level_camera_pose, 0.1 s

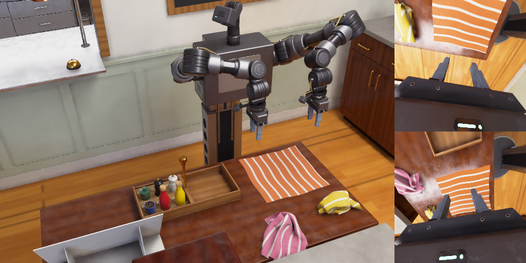R 203 1005 1408, 0 100 0, -30 0 95, 50. L 465 1005 1489, -1 100 0, -30 -1 95, 50. Base. Camera 1272, -3 57 82, 100 4 0
R551751602500600500470500595050 L616751622499600500470499595050 B500500500

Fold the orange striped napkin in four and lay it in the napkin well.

B499500511
